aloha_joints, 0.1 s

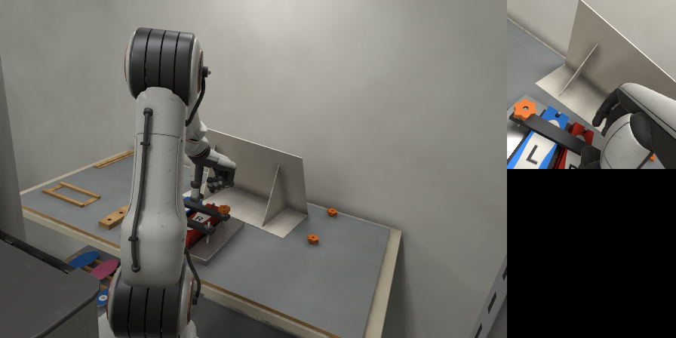R joints -29 7 119 -55 32 61, 588 231 122, 4 -1 -100, 100 -4 4, 24, tips 24 35 155, 24 98 157, 9 62 105, -14 57 94, -30 55 84. Torso joints 501. Base. Camera -322 -315 683, 84 37 -39, 45 -89 11
[-0.513, 0.129, 2.069, -0.965, 0.550, 1.072, 0.18, 0.024, 0.035, 0.155, 0.024, 0.098, 0.157, 0.009, 0.062, 0.105, -0.014, 0.057, 0.094, -0.030, 0.055, 0.084, 0.501, 0.000, 0.000, 0.000]

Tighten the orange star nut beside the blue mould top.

[-0.536, 0.156, 2.034, -0.827, 0.463, 0.890, 0.18, 0.023, 0.035, 0.155, 0.024, 0.099, 0.157, 0.009, 0.062, 0.105, -0.014, 0.058, 0.093, -0.031, 0.056, 0.084, 0.501, 0.000, 0.000, 0.000]
